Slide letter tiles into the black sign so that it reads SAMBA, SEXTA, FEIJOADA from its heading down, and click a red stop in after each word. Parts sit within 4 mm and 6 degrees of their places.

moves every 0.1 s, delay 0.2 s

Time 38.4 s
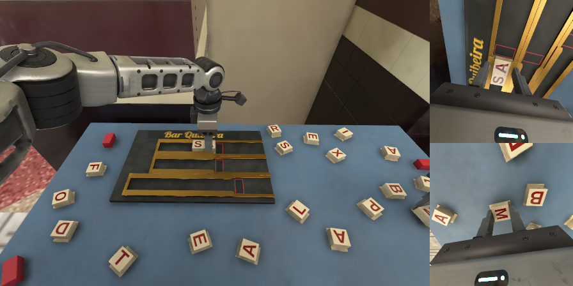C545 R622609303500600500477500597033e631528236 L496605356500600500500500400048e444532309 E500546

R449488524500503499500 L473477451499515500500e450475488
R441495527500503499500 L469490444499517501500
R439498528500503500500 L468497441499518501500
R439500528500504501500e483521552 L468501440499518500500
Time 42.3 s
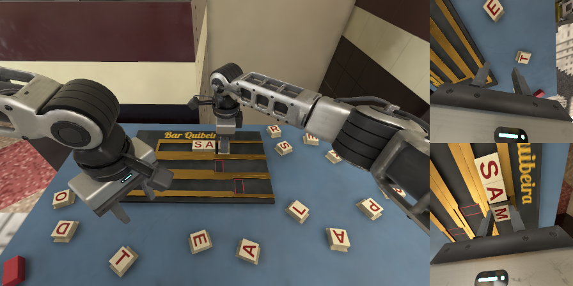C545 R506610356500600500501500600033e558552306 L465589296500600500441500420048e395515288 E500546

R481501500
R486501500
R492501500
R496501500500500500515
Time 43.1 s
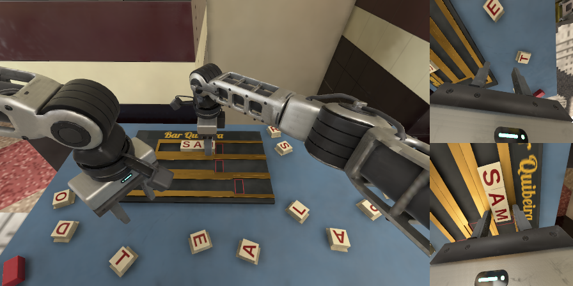C545 R496611356500600500501500600048e548550306 L465589296500600500441500420048e395515287 E500546

R500490500
R502482499500501500500
R511483497500504500500
R523489493500509500500
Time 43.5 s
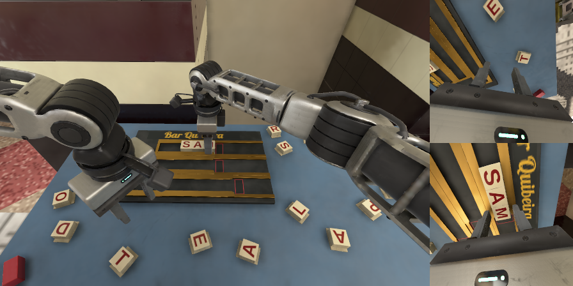C545 R496608356500600500501500600048e548550306 L465589296500600500441500420048e395515287 E500546

R540493488500515500500
R553494484499520500500
R561497482499523500500
R563499481499524500500
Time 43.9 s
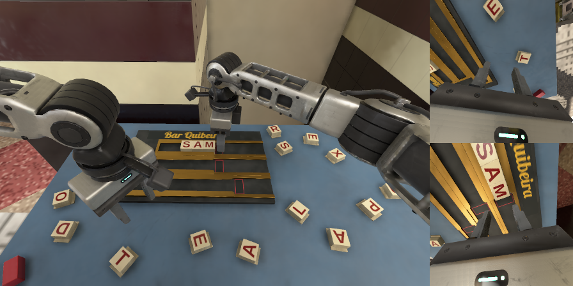C545 R509603352500600501518499598048e561549306 L465589296500600500441500420048e395515287 E500546

R564501480499525500500e558508475
R564500481500525500500e554506471
R564501481500524500500
R564500481499524500500
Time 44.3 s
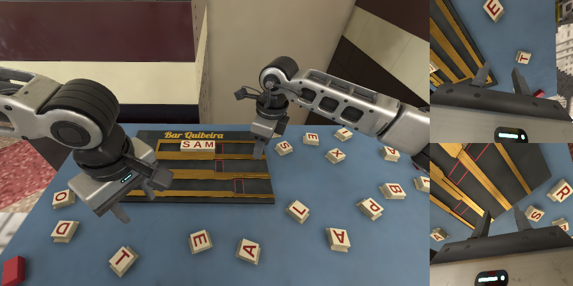C545 R535602344500600500551500586048e587552299 L465589296500600500441500420048e395515287 E500546

R564500480499525500500
R563500480499525500500
R563500481499524500500
R563501481499524500500
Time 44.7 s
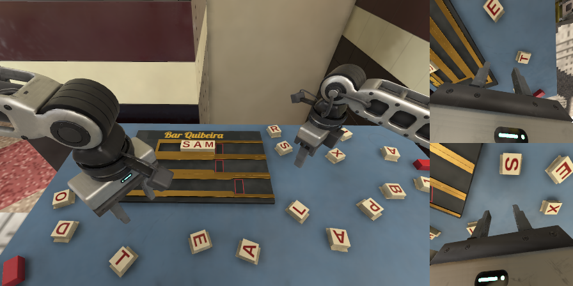C545 R563602336500600501579500562048e608552284 L465589296500600500441500420048e395515287 E500546

R563501481500524499500
R562500481500524499500
R560499482500523500500
R555500484500521500500
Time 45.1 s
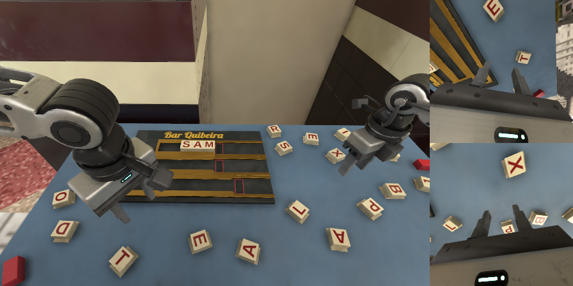C545 R590602328500600500595500530048e622546266 L465589296500600500441500420048e395515287 E500546

R544500487500517500500
R532500490500512500500
R519500494500507500500
R509500498
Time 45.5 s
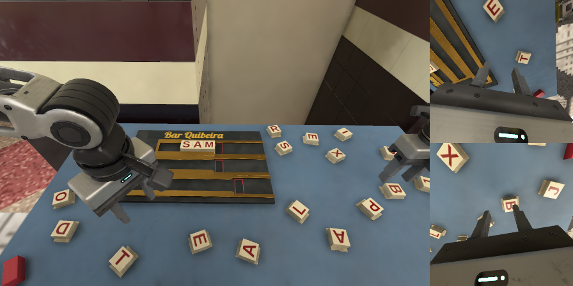C545 R611602322500600500600500502048e628539253 L465589296500600500441500420048e395515287 E500546

R503500499499501499500
hold
R500500500500500500500
hold
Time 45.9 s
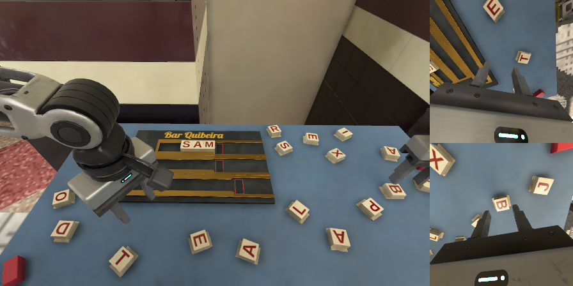C545 R615602320500600500600500497048e629538250 L465589296500600500441500420048e395515287 E500546

hold
hold
R501511500
R501522500500499500500
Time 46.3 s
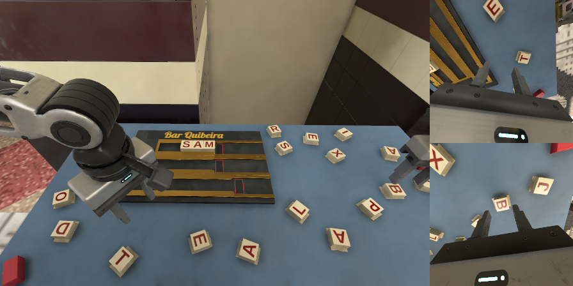C545 R615602320500600500600500497048e629538250 L465589296500600500441500420048e395515287 E500546

R500526500
R500522500
R500514500
R500507500500500500474
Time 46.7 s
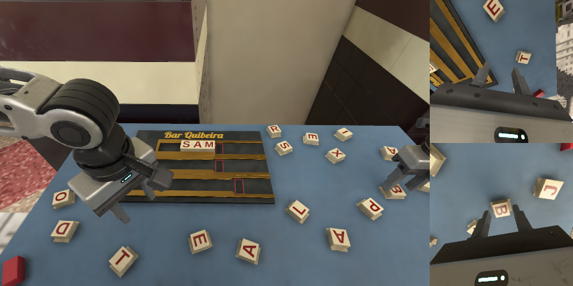C545 R615611320500600500600500498048e629540251 L465589296500600500441500420048e395515287 E500546

hold
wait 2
R500499500
R500489500
R499478501500499500500
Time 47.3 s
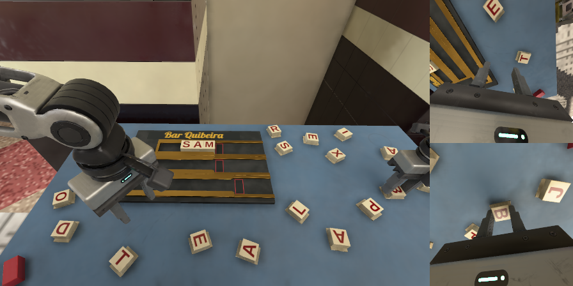C545 R615613321500600500600500498033e628541252 L465589296500600500441500420048e395515287 E500546

R489473504500495500500
R476476508500490500500
R459483514500483500500
R446489519500478500500
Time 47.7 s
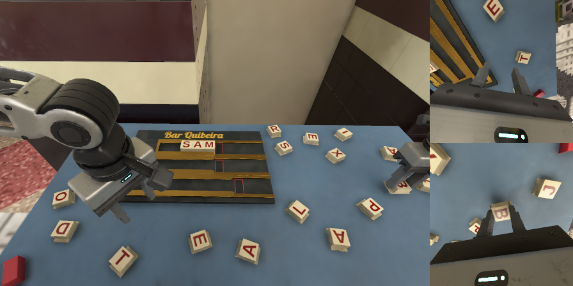C545 R614606321500600500600500501033e629540252 L465589296500600500441500420048e395515288 E500546

R438495521500474500500e483515539
R436498521500473500500
R436500521500473500500
R435500521500473500500
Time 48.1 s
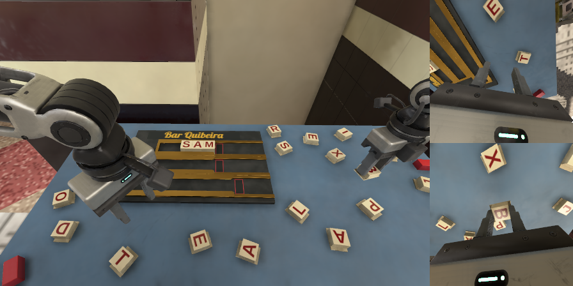C545 R592601328500600500595500531033e624545263 L465588296500600500441500420048e395515287 E500546

R435500522500473500500
R435500522501473500500
R435500521501473501500
R435500522500472501500
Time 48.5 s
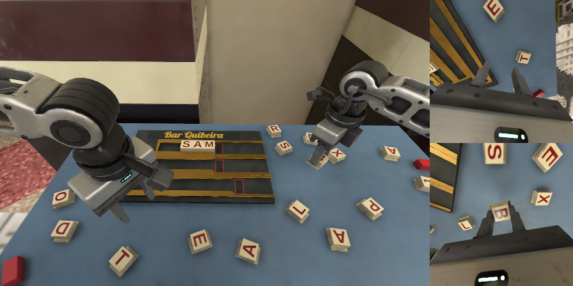C545 R564600337500600500575500566033e610551282 L465588296500600500441500420048e395515287 E500546

R435500522500472500500
R436500521501473500500
R439500520501475500500
R444500519501477501500
